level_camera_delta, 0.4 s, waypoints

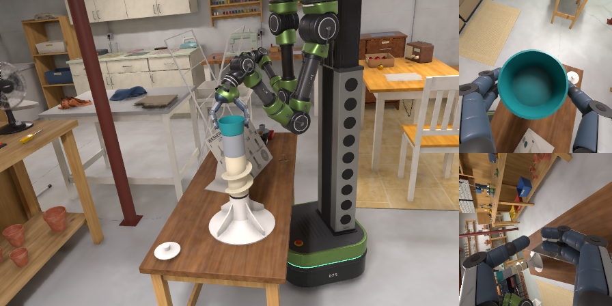R -32 413 2015, -71 56 -42, 33 80 50, 16, tips 0 -17 130, 12 16 131, -12 16 131. L -37 419 1201, 4 76 -64, -100 2 -4, 89, tips 0 51 145, 12 -56 146, -12 -55 146. Base. Camera 852, -4 41 91, 100 10 0

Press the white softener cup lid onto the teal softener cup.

R500500500500500500501t500500500i500500500m500500500 L500469526500500500532t500518500i500486500m500486500 B500500500
